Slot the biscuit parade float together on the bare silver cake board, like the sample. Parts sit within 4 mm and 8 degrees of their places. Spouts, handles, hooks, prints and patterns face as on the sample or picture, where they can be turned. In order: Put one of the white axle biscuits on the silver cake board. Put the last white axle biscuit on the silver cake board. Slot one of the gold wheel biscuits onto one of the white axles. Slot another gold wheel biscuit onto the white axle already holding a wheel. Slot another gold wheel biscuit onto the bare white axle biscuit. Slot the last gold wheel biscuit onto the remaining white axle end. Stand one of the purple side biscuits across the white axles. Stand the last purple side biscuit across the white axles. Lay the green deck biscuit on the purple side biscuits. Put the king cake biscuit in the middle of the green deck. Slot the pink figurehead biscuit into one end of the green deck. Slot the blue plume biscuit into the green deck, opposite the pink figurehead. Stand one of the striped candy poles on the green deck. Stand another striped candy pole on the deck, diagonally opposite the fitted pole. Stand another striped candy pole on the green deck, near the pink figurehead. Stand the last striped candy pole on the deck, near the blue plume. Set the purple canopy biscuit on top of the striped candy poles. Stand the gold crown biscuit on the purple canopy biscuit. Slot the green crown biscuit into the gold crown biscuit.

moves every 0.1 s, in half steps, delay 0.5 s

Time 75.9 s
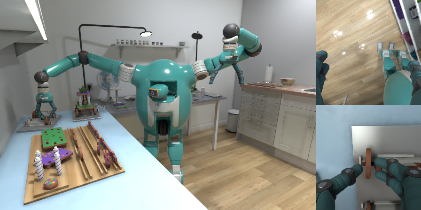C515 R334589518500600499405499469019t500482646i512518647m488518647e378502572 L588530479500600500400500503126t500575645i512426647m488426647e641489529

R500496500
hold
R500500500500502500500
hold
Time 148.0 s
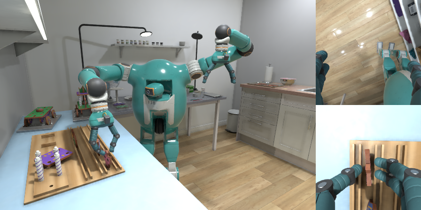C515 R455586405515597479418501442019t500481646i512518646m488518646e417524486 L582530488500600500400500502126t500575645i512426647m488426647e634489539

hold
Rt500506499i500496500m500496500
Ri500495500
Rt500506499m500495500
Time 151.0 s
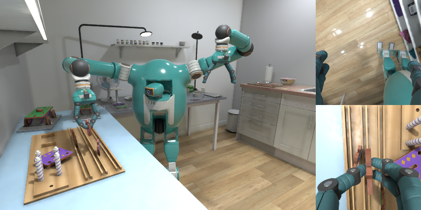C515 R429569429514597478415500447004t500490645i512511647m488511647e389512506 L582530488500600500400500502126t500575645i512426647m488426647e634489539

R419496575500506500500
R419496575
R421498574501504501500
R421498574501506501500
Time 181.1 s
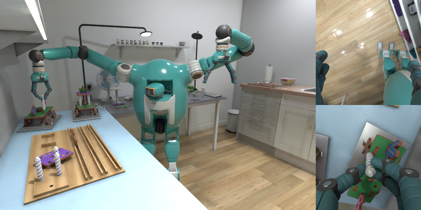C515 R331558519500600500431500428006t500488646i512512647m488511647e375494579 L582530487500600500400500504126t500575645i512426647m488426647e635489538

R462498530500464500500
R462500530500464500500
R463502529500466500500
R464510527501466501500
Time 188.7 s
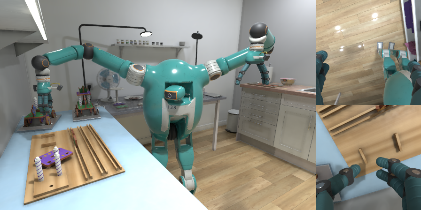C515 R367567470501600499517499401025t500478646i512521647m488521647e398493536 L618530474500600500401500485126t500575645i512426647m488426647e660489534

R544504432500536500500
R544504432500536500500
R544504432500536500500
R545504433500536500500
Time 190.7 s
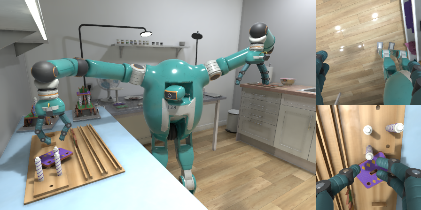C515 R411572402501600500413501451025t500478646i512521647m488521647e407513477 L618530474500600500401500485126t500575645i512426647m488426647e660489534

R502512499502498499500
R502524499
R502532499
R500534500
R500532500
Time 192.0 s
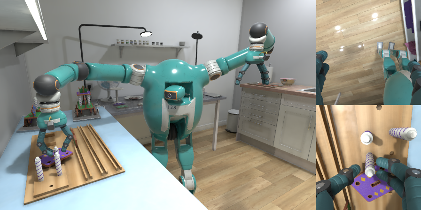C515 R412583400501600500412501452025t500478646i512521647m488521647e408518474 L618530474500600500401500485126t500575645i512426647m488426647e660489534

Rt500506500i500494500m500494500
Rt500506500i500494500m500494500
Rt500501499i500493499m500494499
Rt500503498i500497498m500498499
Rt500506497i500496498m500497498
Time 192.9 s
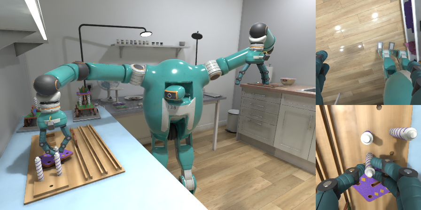C515 R412583400501600500412501452007t500487646i512511648m488511647e408518474 L618530474500600500401500485126t500575645i512426647m488426647e660489534

hold
R500480500
R498460504
R484450525500508500500i500495498m500496498
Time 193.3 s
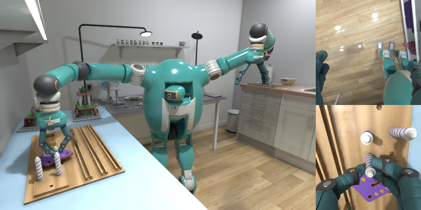C515 R412583400501600500412501452006t500488645i512512647m488512647e408518474 L618530474500600500401500485126t500575645i512426647m488426647e660489534

R466454548500518500500
R449466569500524500500
R442482582500528500500
R440488586500530500500
R440490586500532500500
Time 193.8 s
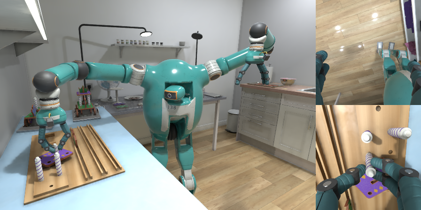C515 R412578400501600500412501452006t500489646i512512647m488512647e408516475 L618530474500600500401500485126t500575645i512426647m488426647e660489534

R438490587502532499500
R438490587502530499500
R438490584500530500500
R440490586501532502500
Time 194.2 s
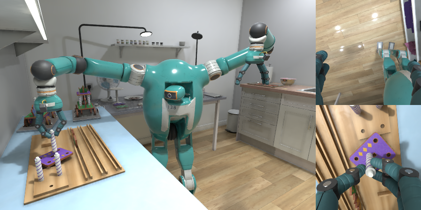C515 R402571415500600500405500468006t500489646i512511647m488512646e400510489 L618530474500600500401500485126t500575645i512426647m488426647e660489534

R440490586503530500500e502476569
R437490586502530499500
R438490584500530500500
R438490587501532502500
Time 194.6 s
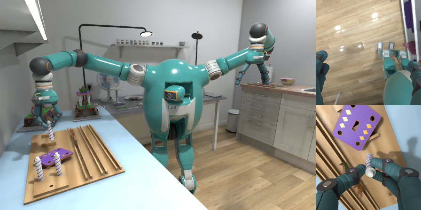C515 R388569434501600500400501491006t500489646i512511647m488512646e396502507 L618530474500600500401500485126t500575645i512426647m488426647e660489534

R440488586501530502500
R440488586500530500500
R440490586500530500500
R438490587501530502500e508496537
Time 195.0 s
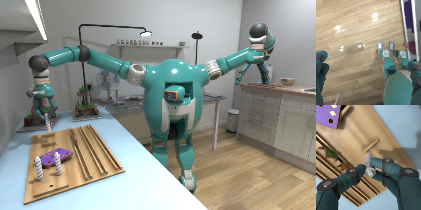C515 R375567452501600500401501515006t500489646i512511647m488512646e396496522 L618530474500600500401500485126t500575645i512426647m488426647e660489534

R438490587501532502500
R440490586500532500500
R440490586501530502500
R441490585501530502500
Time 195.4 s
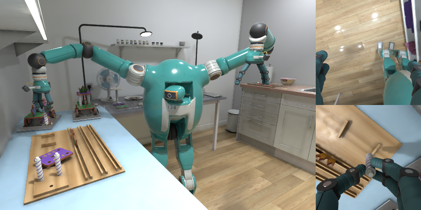C515 R361564472500600500407500538006t500489646i512511647m488512646e399491534 L618530474500600500401500485126t500575645i512426647m488426647e660489534

R440492586501530502500
R440496583500530500500
R442498579500530500500
R447502573503526500500
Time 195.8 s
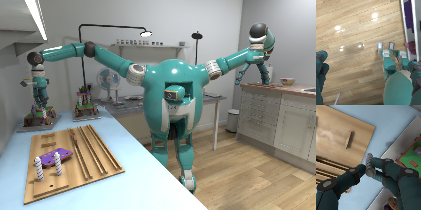C515 R348562491500600500419500559006t500489646i512511647m488512646e401490541 L618530474500600500401500485126t500575645i512426647m488426647e660489534

R463510553501518502500
R479516529501510502500
R490510513
hold
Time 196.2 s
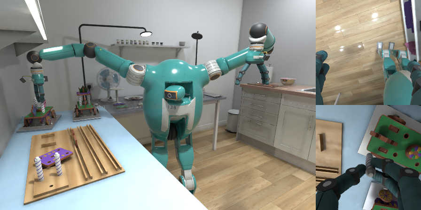C515 R334560510500600500435500576006t500489646i512511647m488512646e400492543 L618530474500600500401500485126t500575645i512426647m488426647e660489534

hold
R501506502498500501500
R501512504497498502500
R501512504
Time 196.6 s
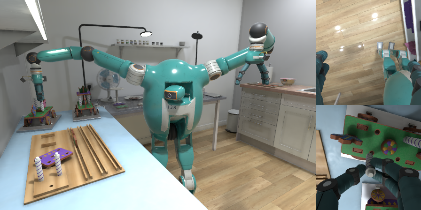C515 R326562522500600501447500585006t500489646i512511647m488512646e398497541 L618530474500600500401500485126t500575645i512426647m488426647e660489534

R500510503
R500512500
R499512498
R499508498
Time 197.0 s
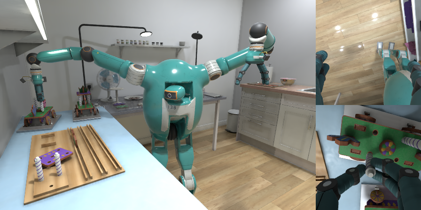C515 R326563522499600501447499585006t500489646i512511647m488512646e398497541 L618530474500600500401500485126t500575645i512426647m488426647e660489534

hold
hold
Rt500502499i500497499m500498500
Rt500501500i500499500m500499500
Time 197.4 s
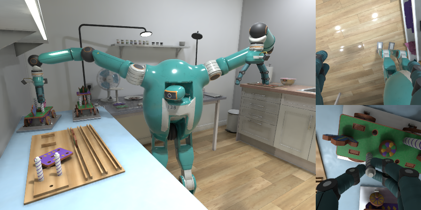C515 R326566523499600500446500584006t500489646i512511647m488512646e398498542 L618530474500600500401500485126t500575645i512426647m488426647e660489534

Rt500498500i500502500m500502500
Rt500497500i500503500m500503500
Rt500496500i500504500m500504500
Rt500492500i500509500m500509500
Ri500507500m500507500
Rm500504500
hold
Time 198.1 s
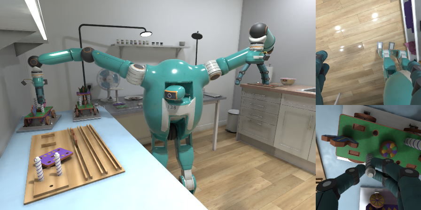C515 R325567523499600500446500584007t500488646i512512647m488512647e398498542 L618530474500600500401500485126t500575645i512426647m488426647e660489534

hold
hold
hold
R501480502
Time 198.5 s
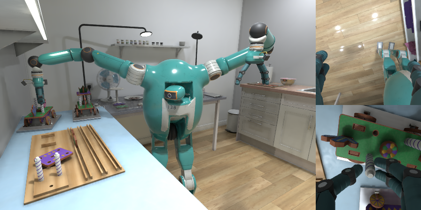C515 R325567523499600500446500584021t500481646i512519647m488519646e397498542 L618530474500600500401500485126t500575645i512426647m488426647e660489534

R502460499
R509450488500496500500
R521450471500492500500
R539472445500482500500
R554498422500474500500
R561510411499472498500
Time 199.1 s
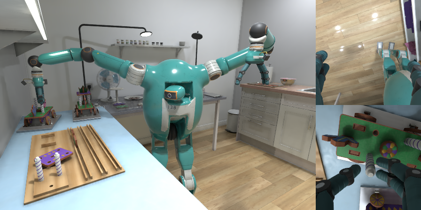C515 R325565523499600500446500584024t500479646i512521647m488520646e398498542 L618530474500600500401500485126t500575645i512426647m488426647e660489534

R562512410500472497500
R562510410502470499500
R562512410499470498500
R562512410499472498500
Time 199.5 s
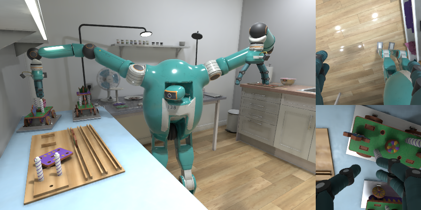C515 R330556516498600500440499580024t500479646i512521647m488520646e400492543 L618530474500600500401500485126t500575645i512426647m488426647e660489534

R562512410499472498500
R562512410500470500500
R562512410500470500500
R562510410499472498500
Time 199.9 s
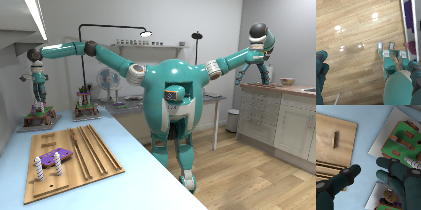C515 R344558496499600500424499565024t500479646i512521647m488520646e402489542 L618530474500600500401500485126t500575645i512426647m488426647e660489534

R561510411499472498500
R562512413499470498500
R562512410500470500500
R562510410500472500500
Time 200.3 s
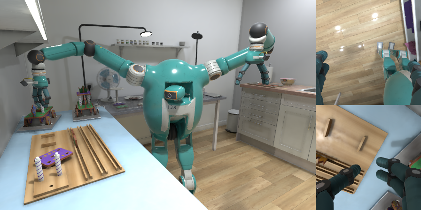C515 R358561477499600500412499547024t500479646i512521647m488520646e401489536 L618530474500600500401500485126t500575645i512426647m488426647e660489534

R562512410499472498500
R561512411499472498500
R562510413500472500500
R562510410500470500500
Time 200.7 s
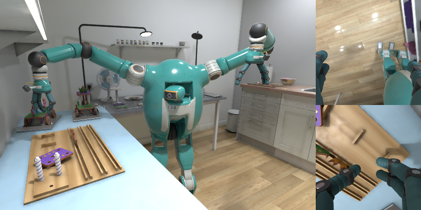C515 R371563457500600500403500526024t500479646i512521647m488520646e398493526 L618530474500600500401500485126t500575645i512426647m488426647e660489534

R562512410500470500500
R564512412500472500500e524534412
R564512412500472500500
R562510410499470498500
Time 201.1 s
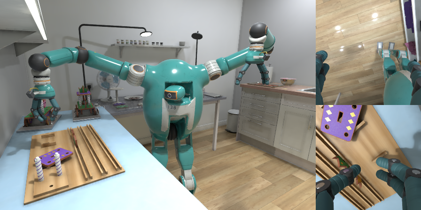C515 R387566435500600500400500501024t500479646i512521647m488520646e396502506 L618530474500600500401500485126t500575645i512426647m488426647e660489534

R562514413500472500500
R559512415500474500500
R553514425500474500500
R539518445498482501500
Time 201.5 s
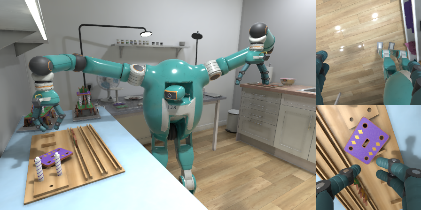C515 R399568418500600501402501482024t500479646i512521647m488520646e399509492 L618530474500600500401500485126t500575645i512426647m488426647e660489534

R525520466498490501500
R509514486500494500500
hold
hold
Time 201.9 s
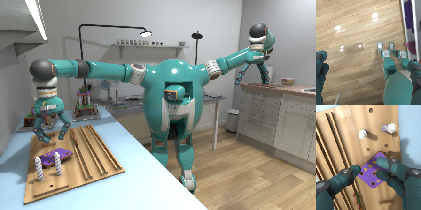C515 R413571398501600501408501461024t500479646i512521647m488520646e410516472 L618530474500600500401500485126t500575645i512426647m488426647e660488534

hold
R500510500498502501500 L500500500
R499520498
R499528498
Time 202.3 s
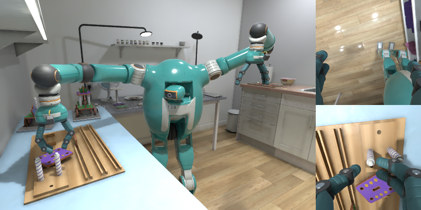C515 R419574390501600501412501452024t500479646i512521647m488520646e418520464 L618530474500600500401500485126t500575645i512426647m488426647e660488534

R500530500
R500526500
R500520500
R500512500
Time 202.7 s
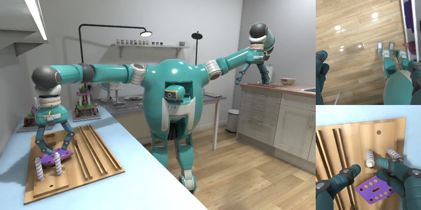C515 R419576390500600500412500452024t500479646i512521647m488520646e417520464 L618530474500600500401500485126t500575645i512426647m488426647e660488534

hold
hold
Rt500505500i500495500m500496500
Rt500506500i500494500m500495500
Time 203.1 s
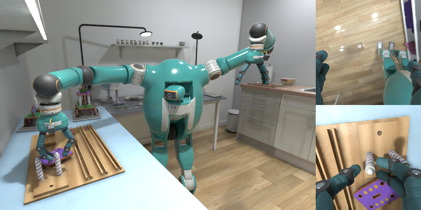C515 R418582389500600500412500452024t500479646i512521647m488520646e417523464 L618530474500600500401500485126t500575645i512426647m488426647e660488534

hold
Rt500506500i500494500m500495500
Rt500506500i500494500m500495500
Rt500506500i500494500m500495500
Rt500503500i500494500m500495500
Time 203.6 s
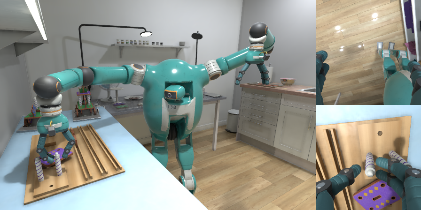C515 R418583389500600500412500452021t500481646i512519647m488519646e417523464 L618530474500600500401500485126t500575645i512426647m488426647e660488534

Rt500503498i500497498m500498499
Rt500505497i500496498m500497498
Rt500506497i500497498
Rt500507498i500496499m500496499
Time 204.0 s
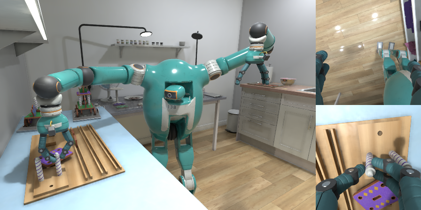C515 R418582389500600500412500452008t500487646i512513647m488513647e417523464 L618530474500600500401500485126t500575645i512426647m488426647e660488534

hold
hold
R498484501
R498468507
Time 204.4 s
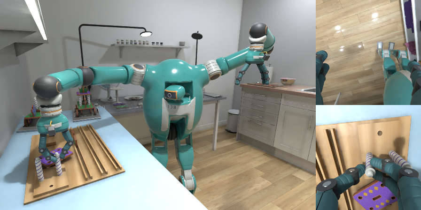C515 R418582389500600500412500452006t500488646i512511647m488513646e417523464 L618530474500600500401500485126t500575645i512426647m488426647e660488534

R492462526
R485466549e455468549
R474470572
R471478585t500505498i500495498m500494498
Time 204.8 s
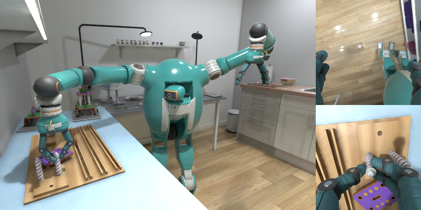C515 R418582390500600500412500452006t500489646i512511647m488513647e417523464 L618530474500600500401500485126t500575645i512426647m488426647e660488534

R471482587
R470492590
R473496583
R475498577
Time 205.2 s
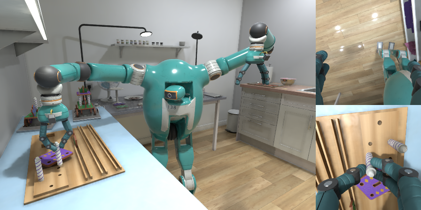C515 R416575397500600500412500452006t500489646i512511647m488513647e412518470 L618531474500600500401500485126t500575645i512426647m488426647e660489534

R481498557
R486498538
R493500518
hold
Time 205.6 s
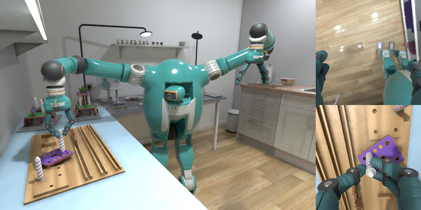C515 R409572417500600500412500452005t500489646i512511647m488512647e400511488 L618530475500600500401500485126t500575645i512426647m488426647e661489534

hold
R500500500
B499499499
B492496491
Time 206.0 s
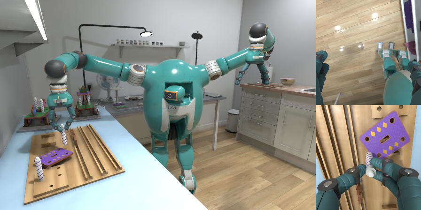C515 R406571428500600500412500452005t500489646i512511647m488512647e396505501 L618530475500600500401500485126t500575645i512426647m488426647e660489534

B480492480
B473489472
B476490475
B487494487
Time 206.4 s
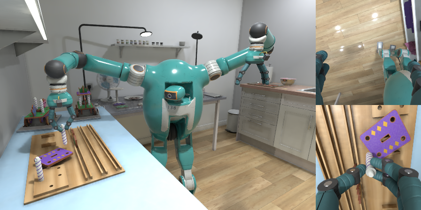C515 R406571428500600500412500452005t500489646i512511647m488512647e396505501 L618530474500600500401500485126t500575645i512426647m488426647e660489534

B492494491
B487488483
B479481473
B475478470
